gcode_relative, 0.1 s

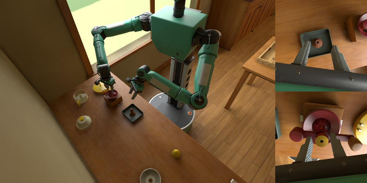R 564 -268 153, 0 0 -100, 13 -99 0, 38. L 553 -35 230, 41 -24 -88, -50 -86 0, 46. Base. Camera 1056 524 1126, -47 -46 -76, -63 77 -8

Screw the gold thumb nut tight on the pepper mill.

T1 G91 G1 X0.0 Y0.0 Z0.0 A0.1 B0.1 C0.1 S38.1
